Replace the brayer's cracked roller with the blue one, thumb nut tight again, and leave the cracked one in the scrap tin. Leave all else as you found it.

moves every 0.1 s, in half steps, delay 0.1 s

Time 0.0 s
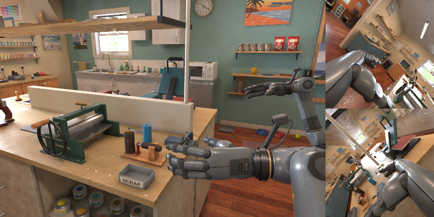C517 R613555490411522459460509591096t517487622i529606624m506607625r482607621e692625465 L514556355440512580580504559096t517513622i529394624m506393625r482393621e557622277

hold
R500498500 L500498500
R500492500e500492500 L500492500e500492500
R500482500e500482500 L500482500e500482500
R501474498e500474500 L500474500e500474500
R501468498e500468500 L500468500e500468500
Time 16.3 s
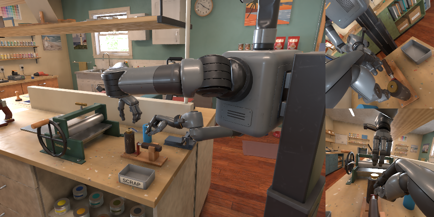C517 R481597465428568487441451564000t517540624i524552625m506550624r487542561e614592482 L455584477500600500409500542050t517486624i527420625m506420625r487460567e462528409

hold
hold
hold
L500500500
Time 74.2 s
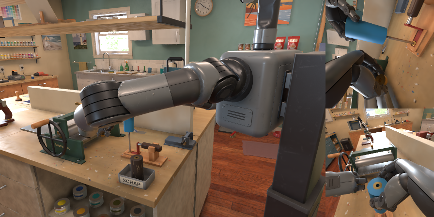C517 R456576478445572458439500579042t517515624i526574624m506574625r486543556e581571502 L424596467451579538450511414023t517475624i525435625m506435624r486457556e466530354

R502504501
R502506499
R502508499
R500508500
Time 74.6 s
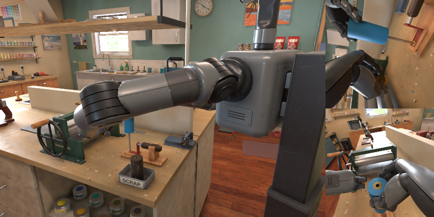C517 R457578478445572458439500579042t517515624i526574624m506574625r486543556e581572502 L424595467451579538450511414023t517475624i525435625m506435624r486457556e466530354

R500508500
hold
hold
hold
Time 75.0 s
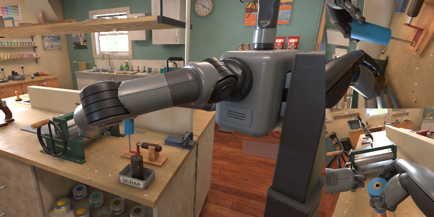C517 R456579478445572458439500579042t517515624i526574624m506574625r486543556e582572501 L424596467451579538450511414023t517475624i525435625m506435624r486457556e466530354

hold
hold
R502498499
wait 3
R500508500502500499500
R499520498504500495500
R497538495504500495500e499500498
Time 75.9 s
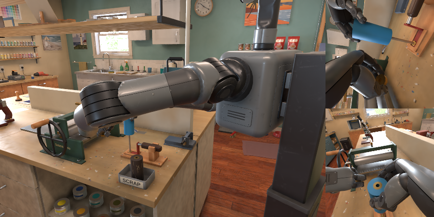C517 R456582477447574459439500579042t517515624i526574624m506574625r486543556e581572501 L424595467451579538450511414023t517475624i525435625m506435624r486457556e466530354

R499552498e505506495
R502564501501500498500
R502570501
R502566501
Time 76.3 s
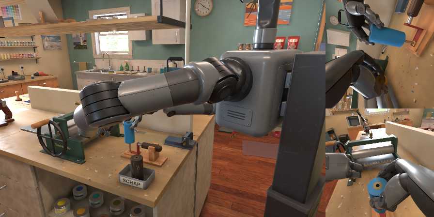C517 R456595477448575459439500579042t517515624i526574624m506574625r486543556e583575499 L424596467451579538450511414023t517475624i525435625m506435624r486457556e466530354

R502558501
R500542500t501518497m500490497
R501528498t500514498i500494499m500493498
R502512499t500505500i500498500m500497500 Lt503482495
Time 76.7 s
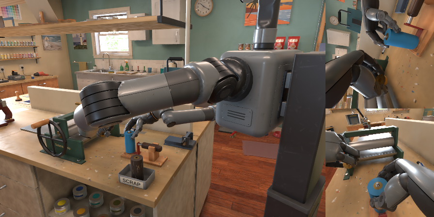C517 R456605477448575459438500579043t517515624i526574624m506574625r486543556e584578495 L424596467451579538450511414023t517475624i525435625m506435624r486457556e466530354

Rt500499500i500501500m500501500
Rt500499500i500501500m500501500
Rt500498500i500502500m500502500
Rt500498500i500502500m500502500
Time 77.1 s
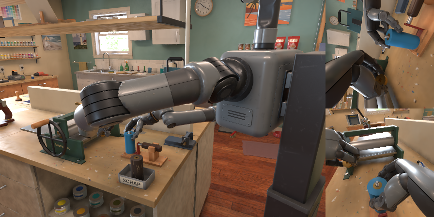C517 R456605477448575459439500579047t517513624i526576625m506576625r486543556e585578495 L424595467451579538450511414023t517475624i525435625m506435624r486457556e466530354

Rt500495500i501506500m500507500r500499502
Ri501506500r500499505
Rt500499500r500498507
Rr500498506
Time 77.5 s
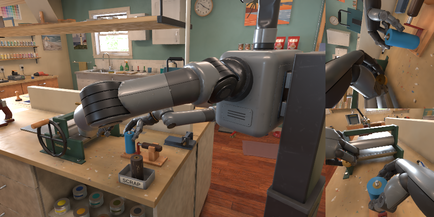C517 R456606477448575459439500579057t517509624i527582625m506583625r487541561e585578495 L424595467451579538450511414023t517475624i525435625m506435624r486457556e466530354

Ri500501500r500499505
Rr500500504
hold
hold
